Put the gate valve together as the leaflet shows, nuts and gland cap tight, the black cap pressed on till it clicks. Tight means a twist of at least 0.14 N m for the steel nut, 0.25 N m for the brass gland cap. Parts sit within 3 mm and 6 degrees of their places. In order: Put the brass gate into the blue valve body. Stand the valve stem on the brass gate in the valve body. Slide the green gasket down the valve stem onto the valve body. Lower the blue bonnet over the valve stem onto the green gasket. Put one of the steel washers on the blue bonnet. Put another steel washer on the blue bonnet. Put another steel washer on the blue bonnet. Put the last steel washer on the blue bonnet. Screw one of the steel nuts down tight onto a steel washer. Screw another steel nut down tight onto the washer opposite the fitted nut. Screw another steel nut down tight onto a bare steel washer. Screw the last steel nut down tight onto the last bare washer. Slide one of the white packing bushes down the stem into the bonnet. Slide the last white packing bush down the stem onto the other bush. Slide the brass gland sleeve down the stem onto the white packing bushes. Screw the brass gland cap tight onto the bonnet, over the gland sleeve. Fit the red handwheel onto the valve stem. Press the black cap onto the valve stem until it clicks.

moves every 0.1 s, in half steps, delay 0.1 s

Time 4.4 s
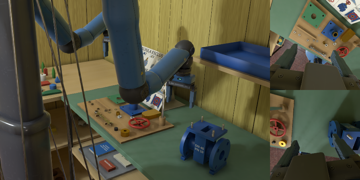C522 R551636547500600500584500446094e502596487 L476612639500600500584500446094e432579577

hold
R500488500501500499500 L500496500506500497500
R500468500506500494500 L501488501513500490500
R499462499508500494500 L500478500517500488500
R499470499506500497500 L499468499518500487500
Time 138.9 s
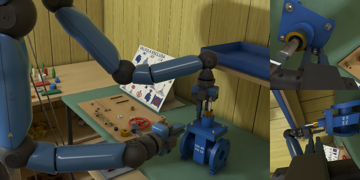C522 R543628483569500572500600500007e424620431 L571641528501600496408502540021e492598536

L500496500499392504500
L499494502499398504500
L486482512500434502500
L470472528499472496500
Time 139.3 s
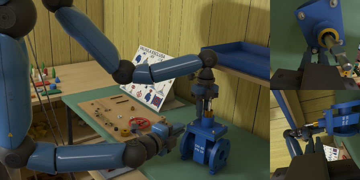C522 R543628483569500572500600500007e424620431 L571640528501600496406499465021e492598536

L443482553499484488500
L420502577500482484500
L408518587501478485500
L406526587501476489500
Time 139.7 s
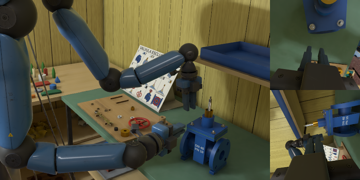C522 R543628483569500572500600500007e424620431 L557637541511599497413508451021e479607540

L406530585501476496500
L406530585500474500500
L406530587501472504500
L404532588501472506500
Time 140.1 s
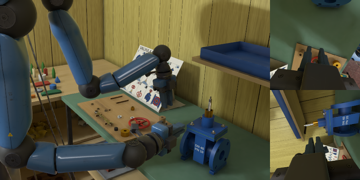C522 R543628483569500572500600500007e424620431 L536644560515599499425511435021e458617545

L404532586500472506500
L402532586500472508500
L404530586500470510500
L404530586499470511500
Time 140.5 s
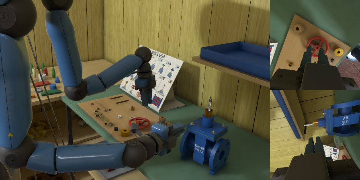C522 R543628483569500572500600500007e424620431 L513651581509600501443506418021e441620545

L404530586497470511500
L401532584495470512500
L403532584496472509500
L404530586500472506500
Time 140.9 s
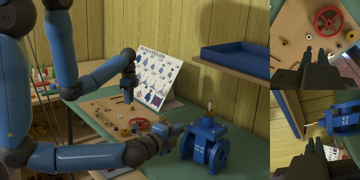C522 R543628483569500572500600500007e424620431 L492658599502600498463499407021e437620545

L404530586501472504500
L404532586502472501500
L404530586502472501500
L404530586503474503500
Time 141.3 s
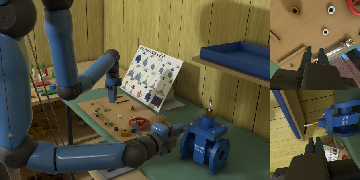C522 R543628483569500572500600500007e424620431 L474664615501600499481499402021e436620546

L406530587503478503500
L411528582502480501500
L424522568502482501500
L439518554500486502500
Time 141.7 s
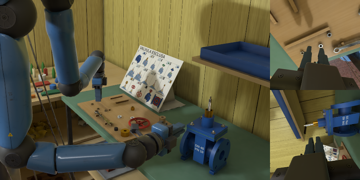C522 R543628483569500572500600500007e424620431 L452670635501600499500499400021e435619557

L458512539500492502500
L473508525502496501500
L486504512
hold
